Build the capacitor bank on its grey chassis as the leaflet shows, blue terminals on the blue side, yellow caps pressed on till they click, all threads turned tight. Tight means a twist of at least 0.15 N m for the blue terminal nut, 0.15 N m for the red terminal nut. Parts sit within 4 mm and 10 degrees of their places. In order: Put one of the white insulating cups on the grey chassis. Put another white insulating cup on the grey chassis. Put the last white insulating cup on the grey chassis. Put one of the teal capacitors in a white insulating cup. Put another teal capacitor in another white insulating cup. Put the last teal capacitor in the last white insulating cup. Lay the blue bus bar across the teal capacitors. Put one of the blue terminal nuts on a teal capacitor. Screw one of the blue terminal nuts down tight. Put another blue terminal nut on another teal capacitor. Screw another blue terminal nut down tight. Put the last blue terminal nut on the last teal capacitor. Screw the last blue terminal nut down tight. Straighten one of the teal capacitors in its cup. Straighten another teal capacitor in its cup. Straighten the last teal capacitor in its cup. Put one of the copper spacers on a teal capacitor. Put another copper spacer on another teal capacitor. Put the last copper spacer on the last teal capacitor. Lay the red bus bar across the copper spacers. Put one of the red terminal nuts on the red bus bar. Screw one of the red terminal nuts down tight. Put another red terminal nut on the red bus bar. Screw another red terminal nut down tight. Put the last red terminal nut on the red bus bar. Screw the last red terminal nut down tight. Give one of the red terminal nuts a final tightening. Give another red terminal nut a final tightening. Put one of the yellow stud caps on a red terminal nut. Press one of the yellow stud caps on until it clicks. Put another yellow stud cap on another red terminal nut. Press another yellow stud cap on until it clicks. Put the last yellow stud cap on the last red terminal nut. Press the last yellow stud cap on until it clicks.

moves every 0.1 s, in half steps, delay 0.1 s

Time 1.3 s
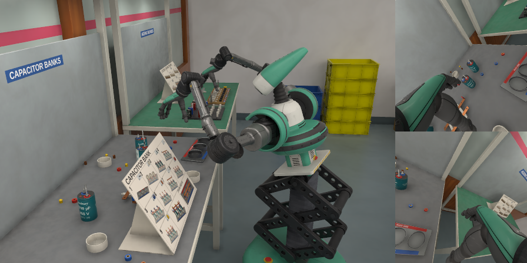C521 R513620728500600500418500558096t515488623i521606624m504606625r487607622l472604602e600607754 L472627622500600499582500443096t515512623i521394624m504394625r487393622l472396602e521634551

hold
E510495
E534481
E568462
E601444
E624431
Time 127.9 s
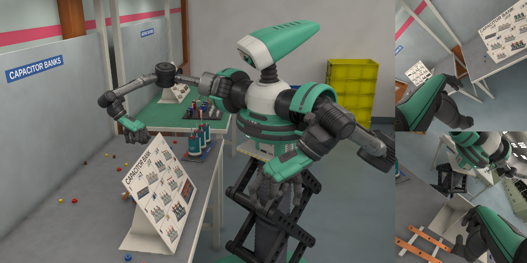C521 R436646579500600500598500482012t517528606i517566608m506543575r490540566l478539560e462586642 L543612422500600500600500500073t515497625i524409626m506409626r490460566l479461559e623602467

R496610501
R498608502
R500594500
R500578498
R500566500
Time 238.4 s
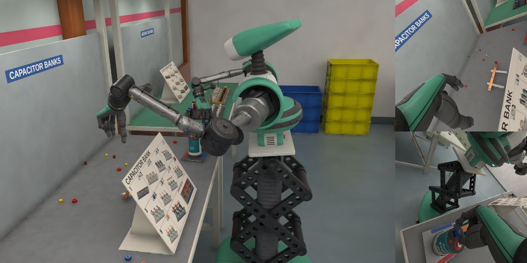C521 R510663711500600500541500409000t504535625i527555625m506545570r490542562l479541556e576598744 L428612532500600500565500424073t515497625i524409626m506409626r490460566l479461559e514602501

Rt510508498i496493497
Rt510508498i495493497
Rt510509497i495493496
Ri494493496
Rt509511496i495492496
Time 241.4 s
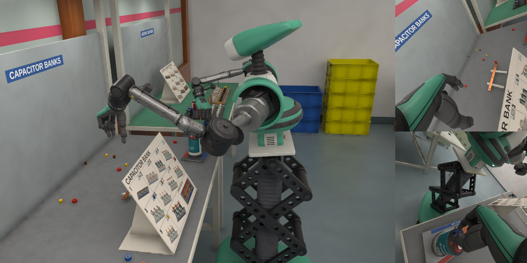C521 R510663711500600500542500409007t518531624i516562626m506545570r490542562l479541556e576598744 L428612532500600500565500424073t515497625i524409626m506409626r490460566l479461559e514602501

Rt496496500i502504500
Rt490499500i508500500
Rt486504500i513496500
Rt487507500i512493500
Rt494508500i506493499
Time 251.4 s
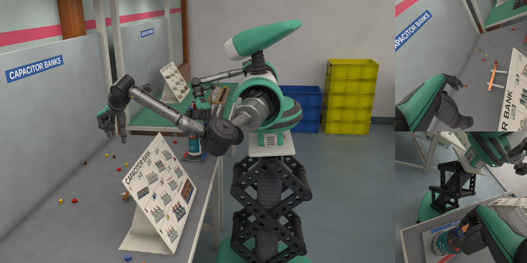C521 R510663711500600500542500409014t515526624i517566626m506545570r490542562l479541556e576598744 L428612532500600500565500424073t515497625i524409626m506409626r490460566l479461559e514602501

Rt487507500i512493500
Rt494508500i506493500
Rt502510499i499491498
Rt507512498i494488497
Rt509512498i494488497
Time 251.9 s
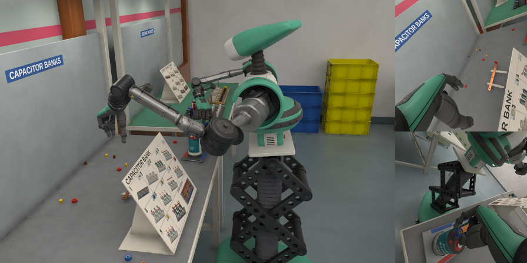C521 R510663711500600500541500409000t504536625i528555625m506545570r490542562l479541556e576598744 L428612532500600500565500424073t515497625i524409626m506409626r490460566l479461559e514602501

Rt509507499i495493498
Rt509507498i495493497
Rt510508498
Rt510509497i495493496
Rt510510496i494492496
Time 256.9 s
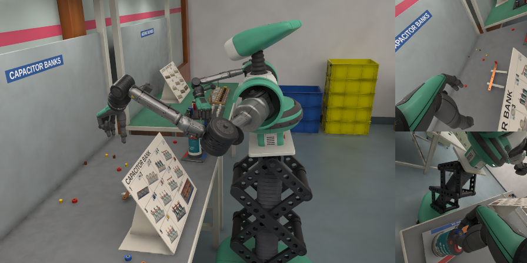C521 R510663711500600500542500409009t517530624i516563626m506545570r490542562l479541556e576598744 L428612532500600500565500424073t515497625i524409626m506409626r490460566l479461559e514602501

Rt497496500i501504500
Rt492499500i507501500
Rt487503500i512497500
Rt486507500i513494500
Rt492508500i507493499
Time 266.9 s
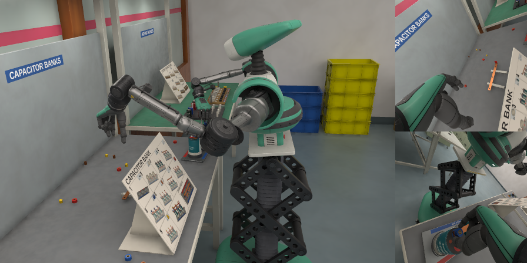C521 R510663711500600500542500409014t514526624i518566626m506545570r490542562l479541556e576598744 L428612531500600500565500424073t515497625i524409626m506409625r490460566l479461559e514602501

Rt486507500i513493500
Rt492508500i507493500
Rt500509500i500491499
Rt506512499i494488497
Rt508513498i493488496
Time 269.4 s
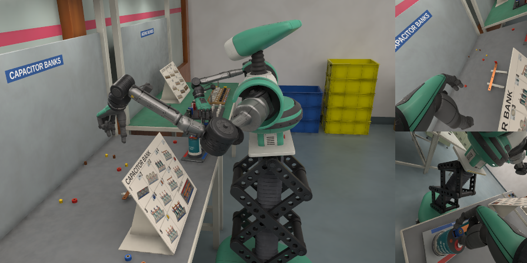C521 R510663711500600500541500409000t504535625i527554625m506545570r490542562l479541556e576598744 L428612532500600500565500424073t515497625i524409626m506409626r490460566l479461559e514602501

hold
Rt509508498i496494497
Rt508509497i495494496
Rt508509496i495494496
Rt508510496i495494497
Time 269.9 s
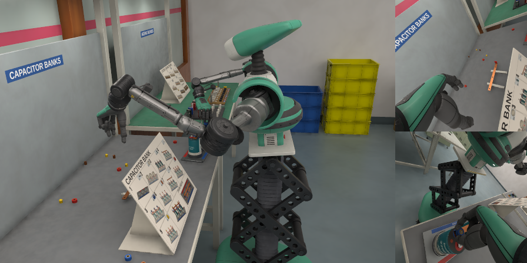C521 R510663711500600500542500409001t510534625i523555624m506545570r490542562l479541556e576598744 L428612532500600500565500424073t515497625i524409626m506409626r490460566l479461559e514602501

Rt508510496i495494497
Rt505509496i496495498
Rt503508497i498496499
Rt498492502i498510503
Rt497488502i498514503
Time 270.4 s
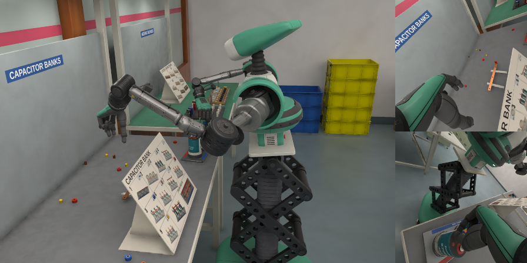C521 R511663711500600500542500409000t520539622i517552623m506545570r490542562l479541556e576598744 L428612532500600500565500424073t515497625i524409626m506409626r490460566l479461559e514602501

Rt497487502i498514503
Rt494493501i501506501
Rt490499500i508500500
Rt486504500i513496500
Rt487507500i512493500
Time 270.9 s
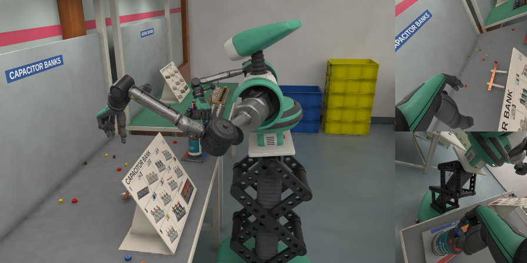C521 R510663711500600500542500409013t510527624i521565626m506545570r490542562l479541556e576598744 L428612531500600500565500424073t515497625i524409626m506409626r490460566l479461559e514602501

Rt494508500i506493499
Rt501510499i498491498
Rt507512498i494488497
Rt509513498i494488497
Rt509508499i496493498
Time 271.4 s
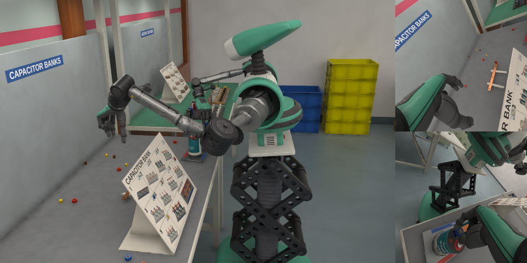C521 R510663711500600500541500409000t505535625i527554625m506545570r490542562l479541556e576598744 L428612532500600500565500424073t515497625i524409626m506409626r490460566l479461559e514602501

Ri496494497
Rt509508498i496494497
Rt508509497i495494497
Rt508509497
Rt507510497i496494497
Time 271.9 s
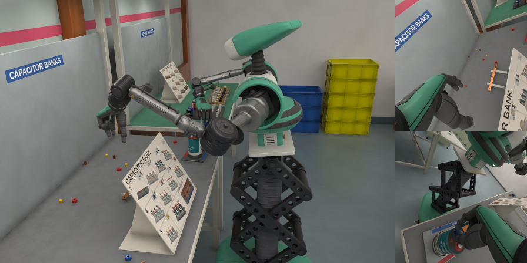C521 R510663711500600500542500409001t510534625i523555625m506545570r490542562l479541556e576598744 L428612532500600500565500424073t515497625i524409626m506409626r490460566l479461559e514602501

Rt507510496
Rt504509496i497495497
Ri498495498
Rt495494500i499510502
Rt493489501i501513502
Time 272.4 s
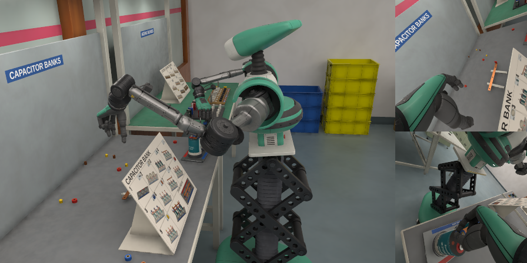C521 R511663711500600500542500409000t518536623i519554624m506545570r490542562l479541556e576598744 L428612532500600500565500424073t515497625i524409626m506409626r490460566l479461559e514602501

Rt492491501i502511502
Rt492497500i505503500
Rt490502500i508498500
Rt490506500i509495500
Rt494507500i506494500
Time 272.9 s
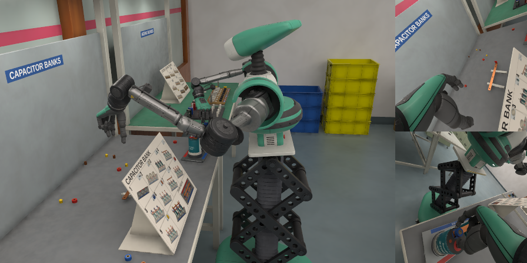C521 R510663711500600500542500409009t504530624i528563626m506545570r490542562l479541556e576598744 L428612532500600500565500424073t515497625i524409626m506409626r490460566l479461559e514602501

Rt500508499i500492499
Rt505511499i494489498
Rt509513498i493488497
Rt509508499i495493498
hold
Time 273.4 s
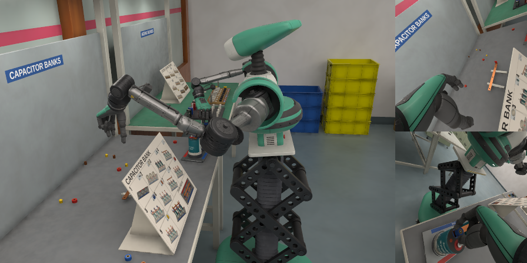C521 R510663711500600500541500409000t506535625i526555625m506545570r490542562l479541556e576598744 L428612532500600500565500424073t515497625i524409626m506409626r490460566l479461559e514602501

hold
Ri498494498
Rt506508498
hold
Ri497494497
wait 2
Rt502510498
Rt497504499i501499500
Rt493499499i505505500
Rt494497499i504506500
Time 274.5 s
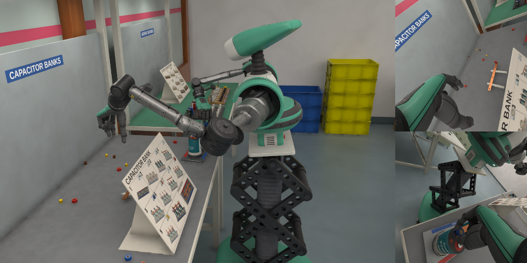C521 R510663711500600500542500409001t507534625i526555625m506545570r490542562l479541556e576598744 L428612532500600500565500424073t515497625i524409626m506409626r490460566l479461559e514602501

Rt498496499i499507500
Rt505494500i493507501
R500500500t510494500i490506501
Rt501500500i499500500
Rt500501500i499500500m500500501
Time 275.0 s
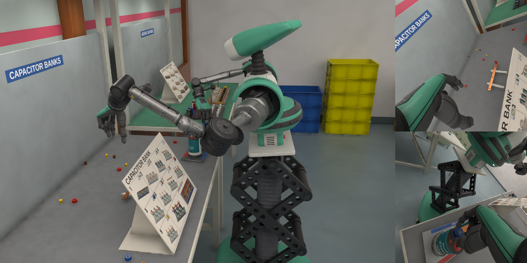C521 R510663711500600500542500409013t511527624i520566626m506545570r490542562l479541556e576598744 L428612531500600500565500424073t515497625i524409626m506409626r490460566l479461559e514602501

Rt504499500i494501500m500499504r500499503l500499502
Rm500499504l500498503
Rm500499503r500499503l500499503
R499498498
R497498497502500499500t501500500
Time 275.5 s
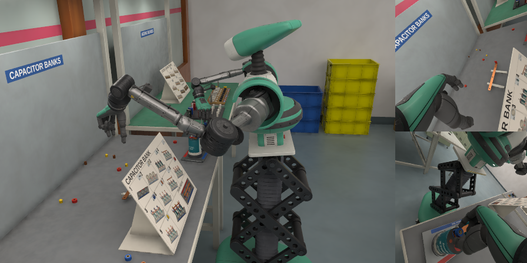C521 R510663711500600500542500409014t514526624i515567626m506544574r490540566l479539559e576598744 L428612532500600500565500424073t515497625i524409626m506409626r490460566l479461559e514602501

hold
hold
hold
R502498499t500504500i500495500
Rt500505500i501493500
Rt500505500i501493500
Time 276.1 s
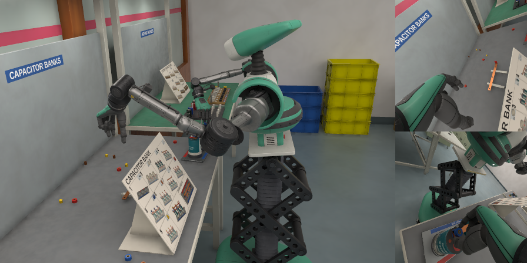C521 R510663710501600501542500409012t515527624i515566626m506543574r490540566l479539560e575598744 L428612532500600500565500424073t515497625i524409626m506409626r490460566l479461559e514602501

Rt500501500i500496499
Rt501505498i501493497m500500499r500500499l500500499
Rt501510497i502489496m500500497r500500497l501500497
Rt501512497i502487496
Rm500500497r500500497l501501497
Rt501511497m500500497r500500497
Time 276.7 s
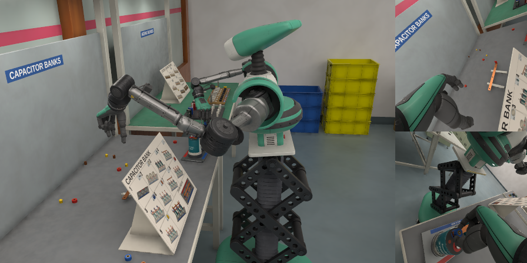C521 R510663710501600500542500409007t515530624i516562626m506544571r490540563l479539557e575598744 L428612532500600500565500424073t515497625i524409626m506409626r490460566l479461559e514602501

Rm500500497r500500497l500500498
Rm500500497r500500497l500500498
hold
Rm500500497r500501497l500501498
hold
Rm500500497l500501498
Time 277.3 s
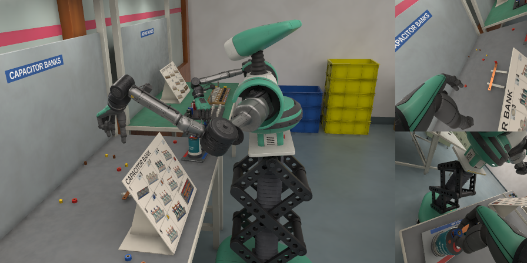C521 R510663710501600500542500409007t515530624i515562626m507544566r490541558l479541553e575598744 L428612532500600500565500424073t515497625i524409626m506409625r490460566l479461559e514602501

Rm500500497r499501499
hold
hold
Rm500501499r500501499
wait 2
Rt501510497i502490497m500500501r500500501l500500501
Rt500499500i500501500m500499502r500499502
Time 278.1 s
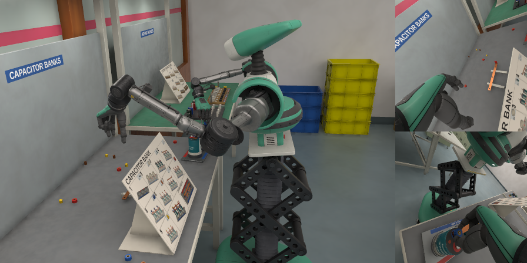C521 R510663710501600500542500409008t515530624i515562626m507545562r490542557l478541552e575598744 L428612532500600500565500424073t515497625i524409626m506409626r490460566l479461559e514602501

Rt499495500i500505500m500499503r500499502l500499502
Rt496496500i504504500r500499502l501499502
R500500500t490500500i509500500m500500502r500500502
Rt487505500i512495500m500500502r500500502l501500502
Rt489507500i511493500m500500502
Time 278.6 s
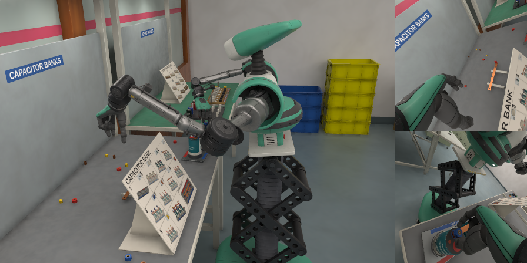C521 R510663710501600501542500409011t506528624i525564626m507544566r490541560l479540554e575598744 L428612532500600500565500424073t515497625i524409626m506409626r490460566l479461559e514602501

Rt496508500i504493499r500500501
Rt502510499i497490498m500500501r500500501l500500501
Rt506513498i493488497m500500501
Rt509510499r500500501
Rt509509498i496493497m500500501
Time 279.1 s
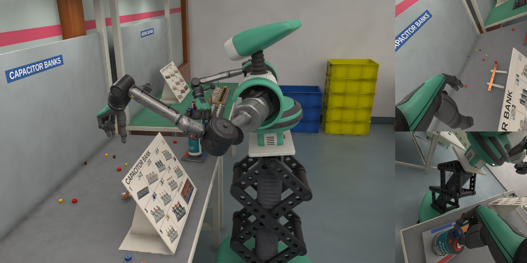C521 R510663710501600501541500409001t505534625i527555625m507544568r490541562l478540556e575598744 L428612532500600500565500424073t515497625i524409626m506409626r490460566l479461559e514602501

Ri496493497
Rt509510497i495493496
Ri494493496
Rt509511496l500500501
Rt509512496i496493497r500500501
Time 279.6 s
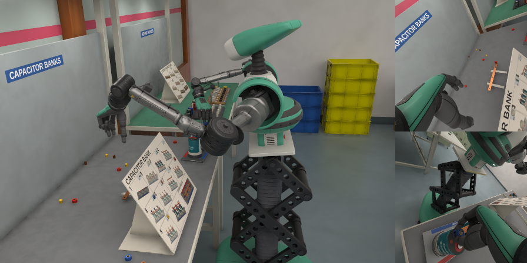C521 R510663711501600501542500409003t510532625i521556624m507544569r490541562l478540556e575598744 L428612532500600499565500424073t515497625i524409626m506409626r490460566l479461559e514602501

Ri496493498
Rt505512496
Rt498496500i497508502
Rt497491500i498512502
Rt497489501i498513502
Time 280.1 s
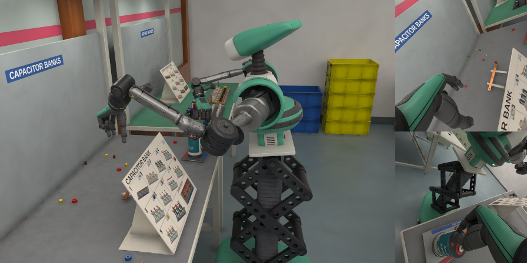C521 R510663710501600501542500409001t520534624i516557625m507544569r490541563l478540557e575598744 L428612532500600500565500424073t515497625i524409626m506409626r490460566l479461559e514602501

Rt495494500i501507500
Rt491498500i507501500
Rt486503500i511497500m500500501
Rt486506500i512494500
Rt492508500i507493500
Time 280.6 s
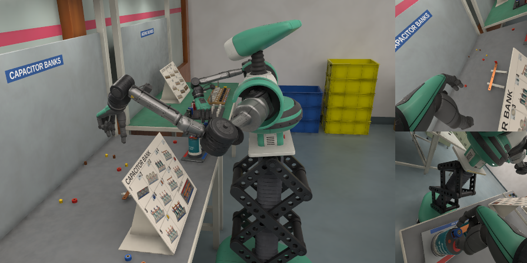C521 R510663710501600501542500409011t506528624i525564626m507544569r490541563l478540557e575598744 L428612531500600500565500424073t515497625i524409626m506409626r490460566l479461559e514602501

Rt499510499i500491499
Rt505513498i495488497
Rt507514497i494488496
Rt508509499i495493498
Rt508508498
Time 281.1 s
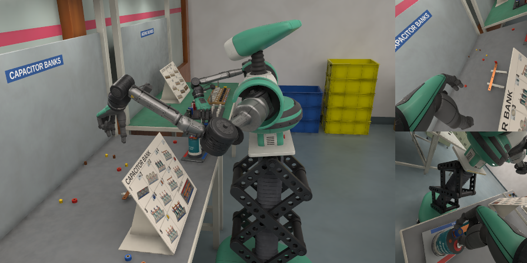C521 R510663710501600501541500409000t505534625i527555625m507544570r490541563l478540557e575598744 L428612532500600500565500424073t515497625i524409626m506409626r490460566l479461559e514602501

Rt509509498i496493497
Rt510509497i496492496
Rt511510497i495492496
Rt511511496i494492496
Rt511512496i495491496
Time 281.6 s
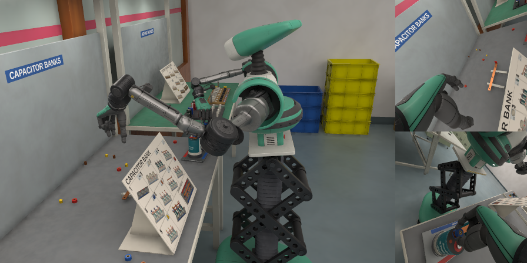C521 R510663710501600501542500409004t508532625i522557625m507544570r490541563l478540557e575598744 L428612532500600500565500424073t515497625i524409626m506409626r490460566l479461559e514602501

Rt511513496i497491497
hold
Rt501509497i499495498
Rt497498500i498504501
Rt498492501i498511502
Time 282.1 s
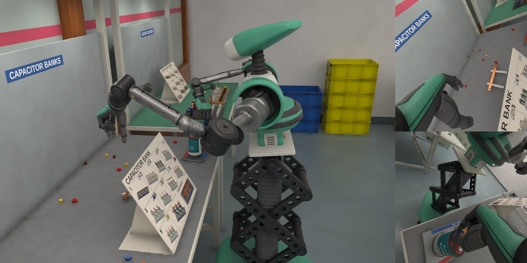C521 R510663710501600501542500409001t519534624i517556624m507544570r490541563l478540557e575598744 L428612532500600500565500424073t515497625i524409626m506409626r490460566l479461559e514602501

Rt498492500
Ri499506500
Rt498498500
Ri500501499
Rt501500500
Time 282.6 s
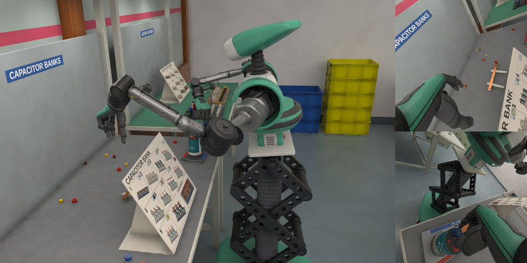C521 R510663710501600501542500409015t516525624i515566626m507544570r490541563l478540557e575598744 L428612531500600500565500424073t515497625i524409626m506409626r490460566l479461559e514602501

Rt500501500m500500502r500500501
Rt499501500i500501500m499500502r500500502l500500501
Rm499500502
Rt499499500i500502500m500500502r500500502l500500501
Rm500500502r500499501
Rm500500502r500499501
Rl501499501
R500498500
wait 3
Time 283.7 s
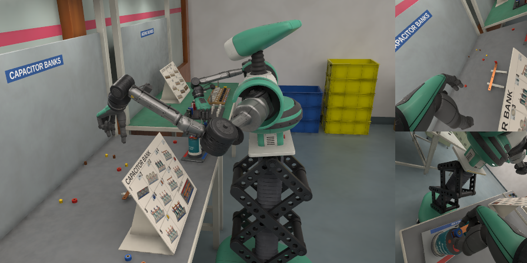C521 R510663710501600501542500409016t515525624i515569625m506544574r490540566l479539559e575598744 L428612532500600500565500424073t515497625i524409626m506409626r490460566l479461559e514602501

Li499500500
Lt500503500i498496500m500511497
Lt500508500i495491500m499528487
Lt500512499i493488499m499542465
Lt500511498i493490498m500531459
Li496495498m501516466
Lm501504484
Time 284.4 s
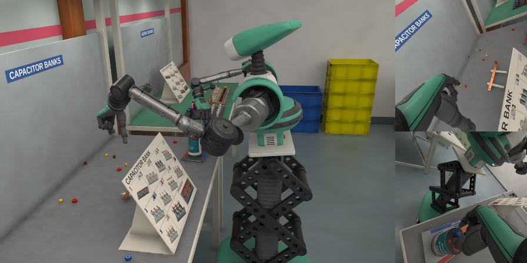C521 R510663710501600501542500409016t515525624i515569625m506544574r490540566l479539559e575598744 L428612532500600500565500424071t515510623i516395624m505454585r490460566l479461559e514602501

Lm501502494
hold
Lm500500499
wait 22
R500474500 L481506484t500489502i500506501
R501450502 L462514467500498500500t500483502i500511501
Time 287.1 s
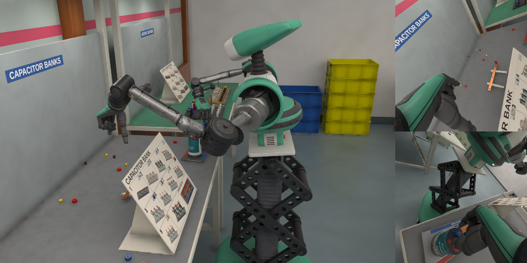C521 R510663710501600501542500409016t515525624i515569625m506544574r490540566l479539559e575598744 L428612532500600500565500424070t515512623i515397625m506456574r490460566l479461559e514602501

R498436504500504500500 L445524450t500484501i500510500
R489438509500512500500 L436532436500496500500t500489500i500506499
R475448523500524500500 L435538426t500489500i500507499
R464460538500532500500 L443546420500496503500t500487500i500511500
R459472545500536500500 L458554415500494503500t500489500i500511500
